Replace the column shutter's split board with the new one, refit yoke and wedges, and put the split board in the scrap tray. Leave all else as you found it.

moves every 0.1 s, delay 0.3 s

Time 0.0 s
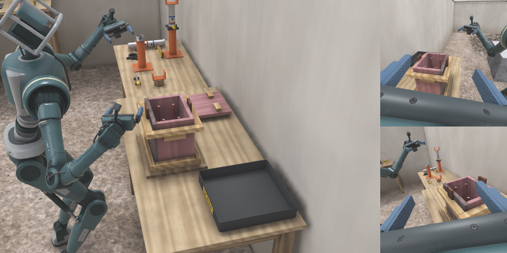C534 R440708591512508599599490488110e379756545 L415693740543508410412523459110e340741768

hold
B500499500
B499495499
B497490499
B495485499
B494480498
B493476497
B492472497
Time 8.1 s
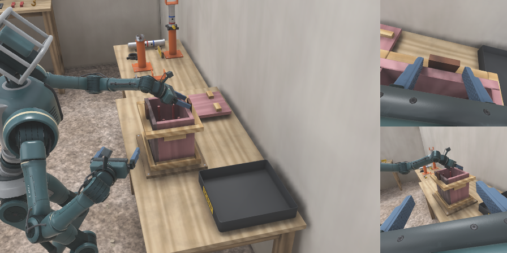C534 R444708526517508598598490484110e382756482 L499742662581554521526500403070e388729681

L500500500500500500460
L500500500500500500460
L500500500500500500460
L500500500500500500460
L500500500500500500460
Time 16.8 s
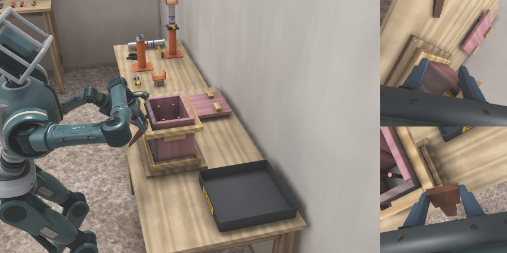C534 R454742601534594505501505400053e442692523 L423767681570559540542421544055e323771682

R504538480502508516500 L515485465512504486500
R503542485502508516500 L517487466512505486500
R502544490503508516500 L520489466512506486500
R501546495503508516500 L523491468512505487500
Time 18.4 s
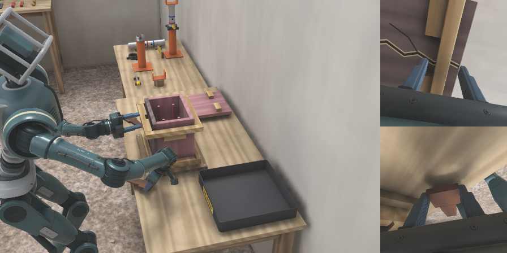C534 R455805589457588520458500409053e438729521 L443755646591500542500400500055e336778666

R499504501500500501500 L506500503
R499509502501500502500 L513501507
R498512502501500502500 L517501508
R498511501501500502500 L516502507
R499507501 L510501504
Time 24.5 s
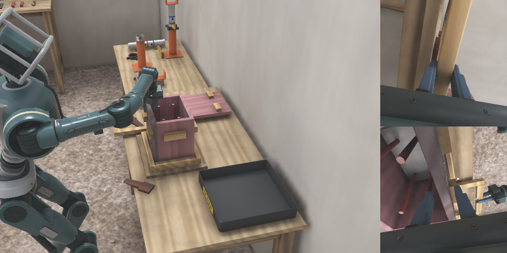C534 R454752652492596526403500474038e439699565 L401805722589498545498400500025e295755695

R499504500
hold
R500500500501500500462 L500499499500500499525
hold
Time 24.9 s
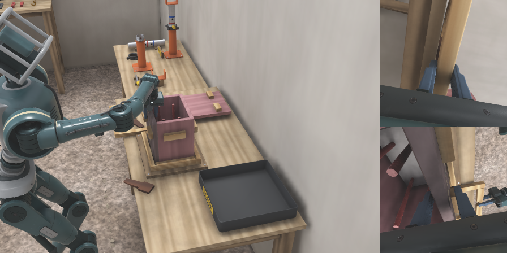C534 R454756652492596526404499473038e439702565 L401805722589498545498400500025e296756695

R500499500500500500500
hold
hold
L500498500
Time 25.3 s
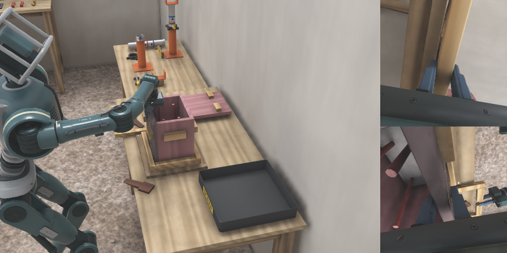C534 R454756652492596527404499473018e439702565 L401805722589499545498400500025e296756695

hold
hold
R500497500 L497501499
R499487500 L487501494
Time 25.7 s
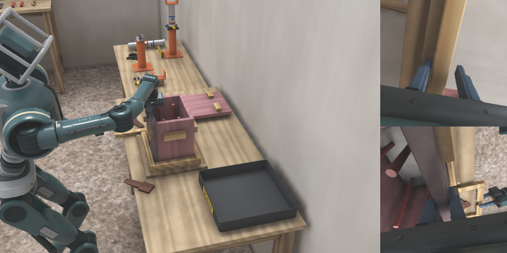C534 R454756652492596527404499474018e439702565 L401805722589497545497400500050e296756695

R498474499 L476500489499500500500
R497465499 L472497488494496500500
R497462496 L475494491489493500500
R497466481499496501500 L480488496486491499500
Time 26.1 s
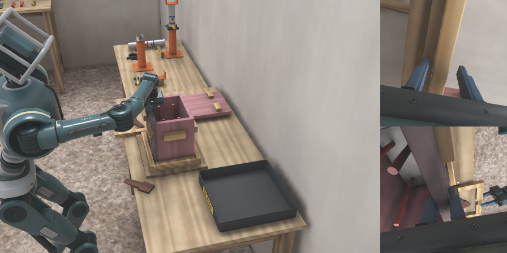C534 R454752652492596526404499473018e439700565 L395805720589498545497400500050e292754695

R497471464497493501500 L484481500485490498500
R499479451496491502500e508488463 L488476503484489498500
R503484446496490502500e507492459 L492474507484489498500
R508489443496490501500e505494457 L497474510484489498500
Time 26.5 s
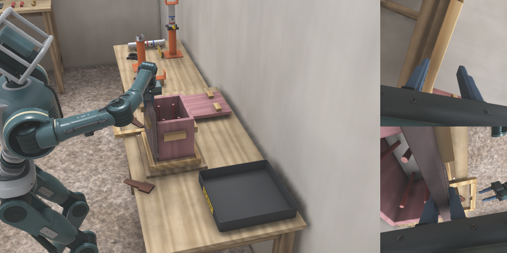C534 R452738644490597524405498468018e440693559 L386800718583507556495402520050e284747695

R511491444496491500500 L502475513484490498500
R515493444497494498500 L507477515484490497500
R518494446499495497500 L511482517484490497540
R522496447500497495500 L516486519484490497540
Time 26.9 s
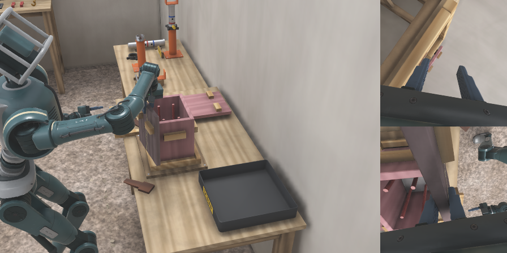C534 R456733621486598516411494455018e443690540 L385789722574520564488410542050e281739699

R527497449501498492500 L519490520484490498540e518498513
R531499452503500490500 L522495521483490498536
R535500455504502488500 L524499521483491498500
R539502458505504487500 L526502520483491498500
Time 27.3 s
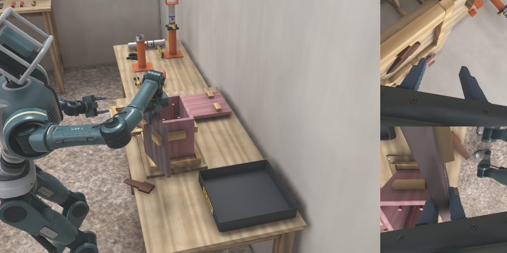C534 R465732598493598516413502450018e441691521 L391783729565534568477423560068e286736704

R542503461507505486500 L527503520483491499500
R544505464508507485500 L528504519482491499500
R545506466508508484500 L528505518482491499500
R546508468508507484500 L528505517483491500500
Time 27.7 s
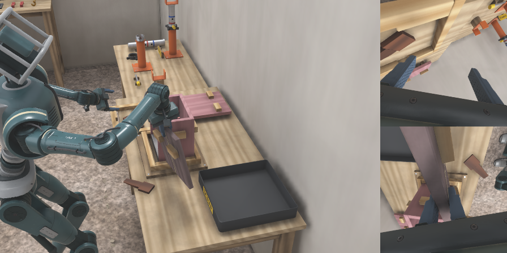C534 R482734580513596525413523456018e435694504 L402783739557549566466441573095e297741707

R547509469508507484500 L527504517483492500500
R547510469508508485500e491510486 L527503516482492499500
R546510469507508485500e494509491 L526503515482492499500
R546512469506508485500e497509495 L526502515483492500500
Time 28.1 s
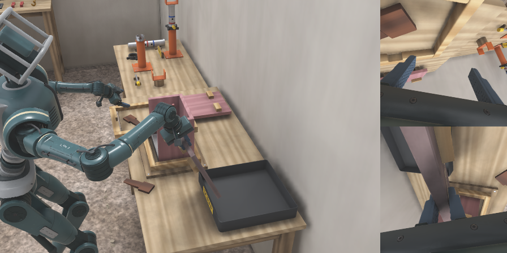C534 R503738566538586534418548470018e430700494 L414785747549565558456461581095e313747708

R545515470506508486500 L525501515483492500500
R543518470505507486500 L525499515483491500500
R539519470504506486500 L523499514484492500500
R531517476503504489500 L519499512487493500500
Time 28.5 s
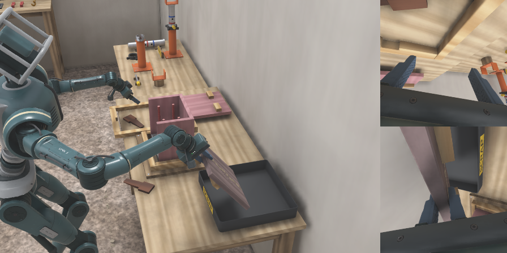C534 R523745552558573537426566485018e428705491 L426785754543579545446483582095e331749708

R521512484502503491500 L513499509491495500500
R510505494 L506500505496497499500
R503499499 L501500502499499499500
R500496502501500498500
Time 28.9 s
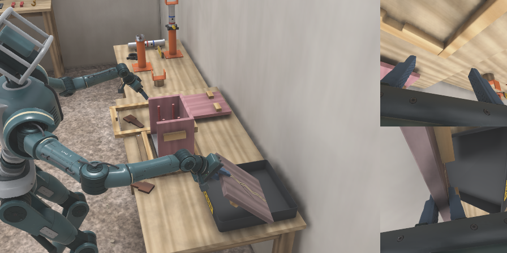C534 R537754541571561535437578493018e429711493 L435785760539587532437500578095e347745706

L499500501500500500500
hold
R500498500500500497500
hold
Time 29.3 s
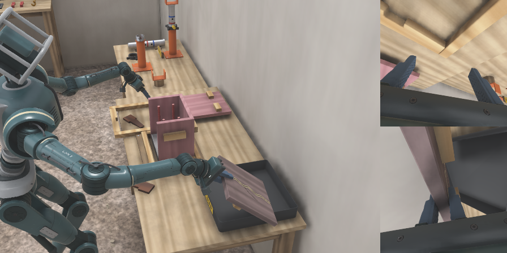C534 R537754542571560535437578493018e429711493 L435785760539587532437500577095e348745706

hold
L499500500
hold
hold
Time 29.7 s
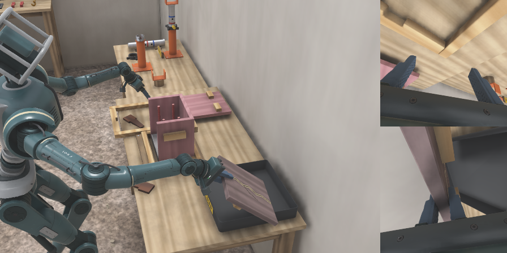C534 R537754542572560535438578493018e429711493 L435785760539587532437500577095e348745706

hold
B502502497
B509507488
R500497500500500497500 B519513475
B528519462
B536525451
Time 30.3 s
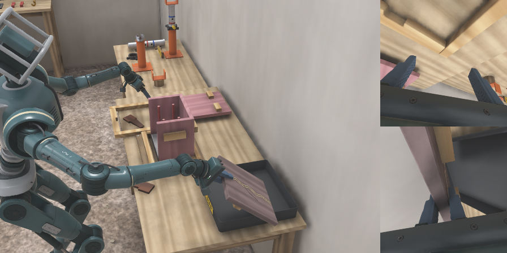C534 R537754540573560534438578494018e429711493 L438785760539586531438500578095e350745708

B542528443
L500501501 B546530439
B546531438
B545530440
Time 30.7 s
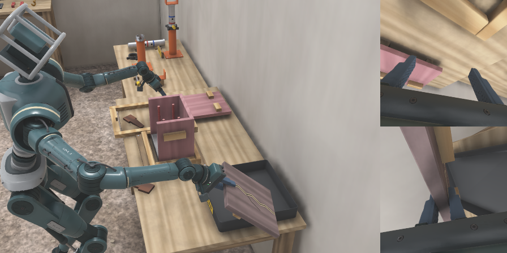C534 R539754527577559523439579503018e425711495 L471785758543586525449500586095e377745719

B541527444
B536524452
B528519462
R499496500500500498500 B519513474
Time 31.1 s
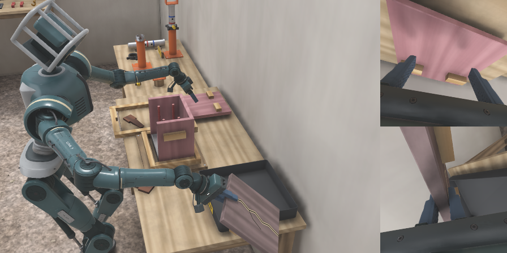C534 R539754509580559509440579514018e421711499 L515785749547587517466500594095e415745727

B509506487
hold
hold
hold
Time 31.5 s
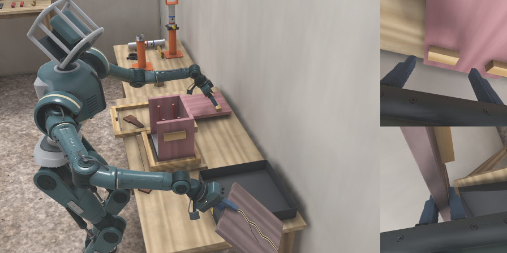C534 R538754501580559502441579519018e420711501 L534785742548587513474500596095e433745729

R500498500
hold
hold
R499498500 L503509502
L506518504500500500488
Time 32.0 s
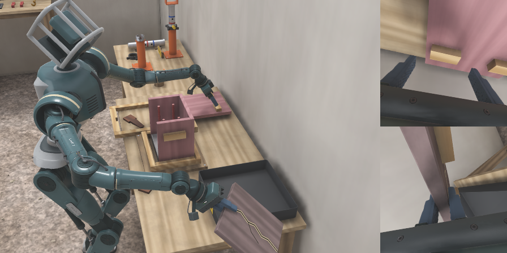C534 R538754501580559503441579519018e419711501 L534785742548587513474500596095e432745729

L508521504
L509520503
L508518502
L507514502
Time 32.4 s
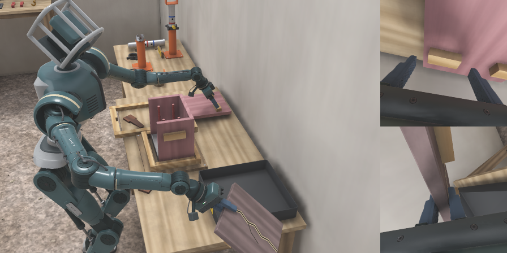C534 R538754501580559503441579519018e419711501 L537792744548587513474500596083e435745726

L504508501
hold
L499500500500501500500
L499500501500501500460
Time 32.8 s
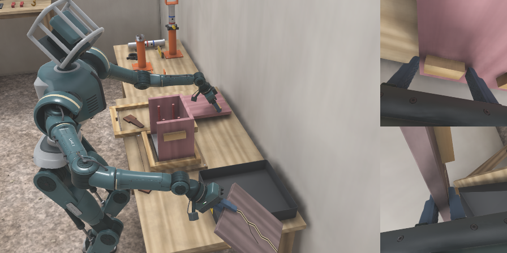C534 R538754501580559503441579519018e419711501 L539797745548587513474500596083e439744722

L500500501500500500460
L500499500500500500460
hold
L499500500500500500460
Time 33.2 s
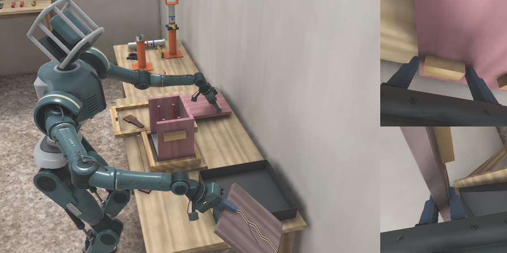C534 R538754501580559503441579519018e419711501 L539797745548587513474500597083e439744722

L500500501500500500460
L500500500500500500460
L500500500500500500490
L500499500500500499490
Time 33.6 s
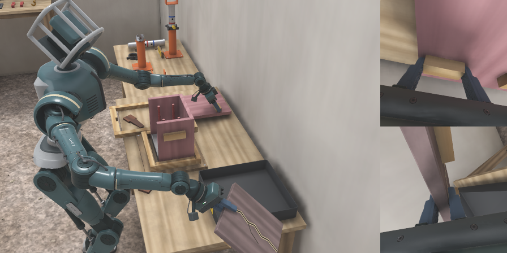C534 R538754501580559503441579519018e419711501 L539797745548587513474500597065e439744722

L499494501501500496490
L498487501502499491500
L496479501503499486500
L494475500504500484500
L492474500505500483500
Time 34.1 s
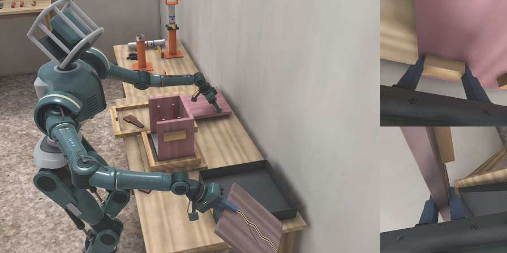C534 R538754501580559503441579519018e419711501 L539795744553584514474500597065e435746724

L490474499505500483500
L489473498505500484500
L488473498505500484500
L486469497506500484500
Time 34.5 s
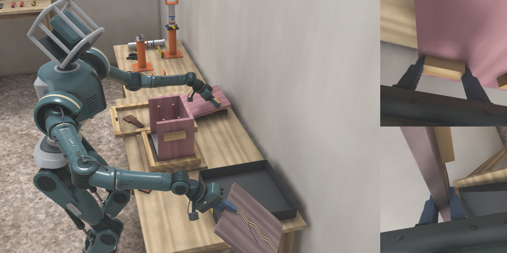C534 R538754501580559503441579519018e419711501 L536787744569570519474501596065e420752732

L484467497506500484500
L484463497506500484500
L484463496506501485500
L486467497505500488500
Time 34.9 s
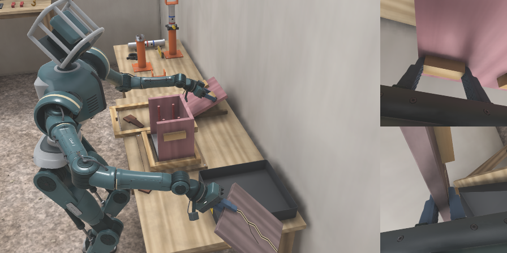C534 R538754501580559503441579519018e419711501 L530775742584549522473501596065e407756735

L490475498503500492500
L495486499502500496500
L498494500
hold
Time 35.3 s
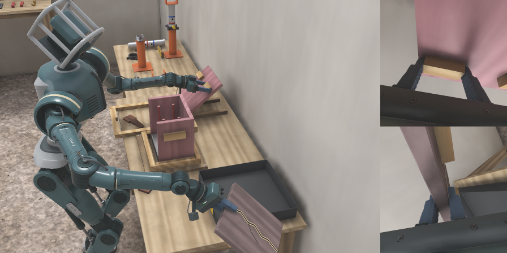C534 R538754501580559503441579519018e419711501 L524761741593529525474502597065e399759734

L499498500502500500500
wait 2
L499498500502500500500
hold
B498498503
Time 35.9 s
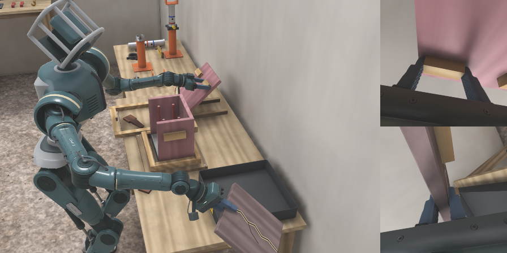C534 R538754501580559503441579519018e419711501 L523759740593527525474501597065e398760734

L499498500502500501500 B494495513
B488490527
L498497501502500500500 B482484540
B477479552
B473475561
B470473568
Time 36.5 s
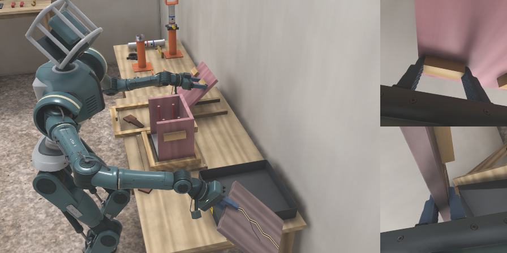C534 R542754510580559508440579515018e424711501 L510760747591528532467500594065e386760732

B469471573
B469470575
L500498499 B469470573
B470472568
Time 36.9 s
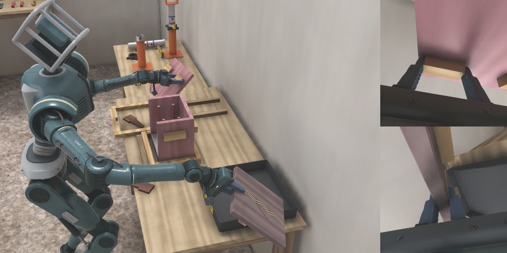C534 R548754531577559522438579504018e435711502 L476760760584527547451500587065e351760721

B473475561
B478479553
R500498499500500498500 B483484542
B488489528
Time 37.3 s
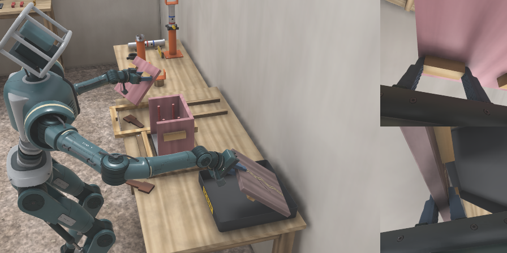C534 R551754559571559538439579491018e446711506 L431759766572527564434500575065e319760703

B493495514
R500497499
hold
hold
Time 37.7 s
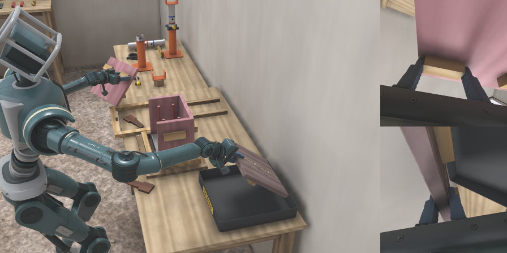C534 R550754573566559546441579484018e451711508 L408759766564527571426500567065e306760693

hold
hold
hold
R499498499 L503493488500500501500
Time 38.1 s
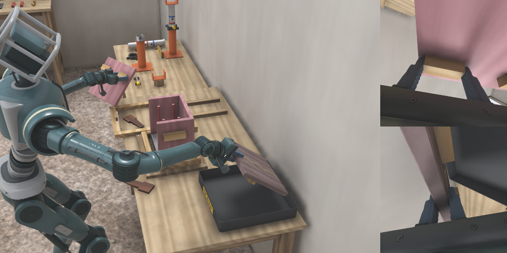C534 R550754574566559546441579484018e451711508 L408760766564527572426500567065e306760693

L508487474499500501500
L512482462496500504500
L514480455494499506500
L515479452495498507500
L514480450497497506500
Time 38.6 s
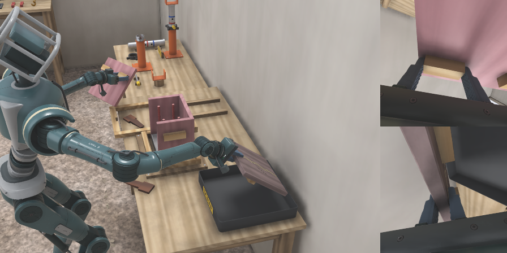C534 R550754573566559546441579484018e450711508 L410757759563530571425501566065e309761692

L513481449499497504500e530507495
L513482449501498503500e529507493
L513482449504499500500e527508489
L512483448507500498500e524510484
